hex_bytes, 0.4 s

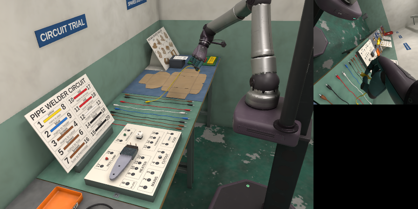R 185 554 1321, -38 92 6, -21 -2 -98, 0, tips 18 35 106, 19 55 108, 7 45 64, -10 43 57, -22 42 51. Base. Camera 1591, -3 50 87, 100 7 0

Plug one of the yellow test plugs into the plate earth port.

68A80F5557E7589781FFF80080D8018007F27FF8008008008017FE7F4800800800800800800
